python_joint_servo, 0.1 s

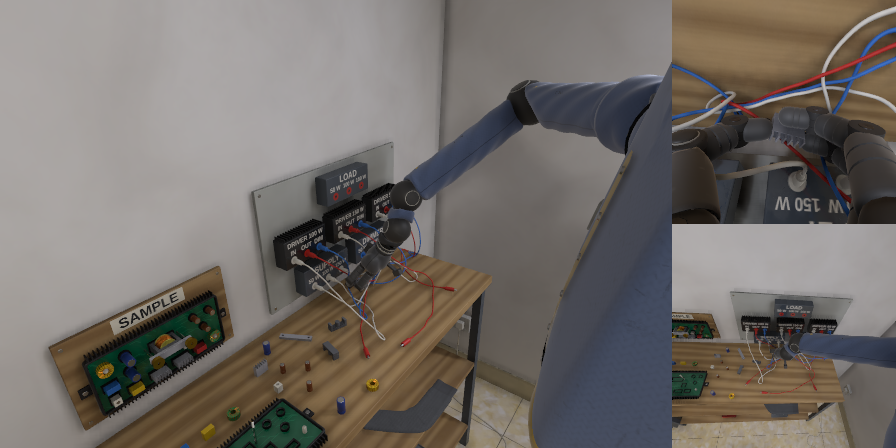R joints 89 54 -122 111 -38 -37 45, 777 -342 53, 51 -1 -86, 0 100 -1, 17, tips 0 -23 158, 15 4 158, -15 29 160. Torso joints 830. Base. Camera 113 538 750, 60 -70 -40, -77 -63 -6
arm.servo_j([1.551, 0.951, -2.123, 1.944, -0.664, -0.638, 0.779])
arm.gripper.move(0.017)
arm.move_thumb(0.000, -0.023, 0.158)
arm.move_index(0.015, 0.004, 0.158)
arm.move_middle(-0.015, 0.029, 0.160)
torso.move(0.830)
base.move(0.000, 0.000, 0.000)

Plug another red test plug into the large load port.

arm.servo_j([1.532, 0.958, -2.123, 1.925, -0.596, -0.634, 0.707])
arm.gripper.move(0.002)
arm.move_thumb(0.000, -0.018, 0.156)
arm.move_middle(-0.015, 0.022, 0.159)
torso.move(0.831)
base.move(0.000, 0.000, -0.001)
